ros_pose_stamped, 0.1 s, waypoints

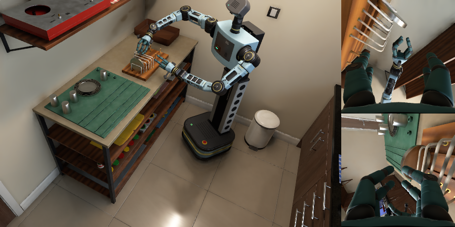R 588 -384 1029, 71 53 -46, -38 -27 -89, 15, tips 19 -16 131, 19 16 131, -19 16 131, -19 -16 131. L 486 -249 1001, 44 -89 10, 53 35 78, 112, tips 19 66 131, 19 -66 131, -19 -66 131, -19 66 131. Base. Camera 1262 1196 2128, -38 -58 -72, -88 46 10
right_pose: {position: {x: 0.5880, y: -0.3845, z: 1.0294}, orientation: {x: -0.762, y: 0.388, z: -0.229, w: 0.465}}
right_gripper: {position: 0.0150}
right_thumb: {thumb_x: 0.0187, thumb_y: -0.0156, thumb_z: 0.1312}
right_index: {index_x: 0.0186, index_y: 0.0156, index_z: 0.1307}
right_middle: {middle_x: -0.0186, middle_y: 0.0156, middle_z: 0.1314}
right_ring: {ring_x: -0.0186, ring_y: -0.0157, ring_z: 0.1308}
left_pose: {position: {x: 0.4858, y: -0.2494, z: 1.0006}, orientation: {x: 0.565, y: 0.361, z: -0.080, w: 0.738}}
left_gripper: {position: 0.1117}
left_thumb: {thumb_x: 0.0186, thumb_y: 0.0661, thumb_z: 0.1310}
left_index: {index_x: 0.0186, index_y: -0.0661, index_z: 0.1310}
left_middle: {middle_x: -0.0186, middle_y: -0.0661, middle_z: 0.1310}
left_ring: {ring_x: -0.0186, ring_y: 0.0661, ring_z: 0.1310}
base: {forward: 0.0000, left: 0.0000, turn_left: 0.000}

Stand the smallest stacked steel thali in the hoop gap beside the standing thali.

right_pose: {position: {x: 0.5853, y: -0.3865, z: 1.0384}, orientation: {x: -0.759, y: 0.385, z: -0.231, w: 0.472}}
right_thumb: {thumb_x: 0.0187, thumb_y: -0.0162, thumb_z: 0.1312}
right_index: {index_x: 0.0186, index_y: 0.0157, index_z: 0.1306}
right_middle: {middle_x: -0.0186, middle_y: 0.0157, middle_z: 0.1314}
right_ring: {ring_x: -0.0186, ring_y: -0.0156, ring_z: 0.1309}
left_pose: {position: {x: 0.4869, y: -0.2493, z: 0.9998}, orientation: {x: 0.565, y: 0.361, z: -0.080, w: 0.738}}
base: {forward: -0.0006, left: -0.0003, turn_left: 0.000}
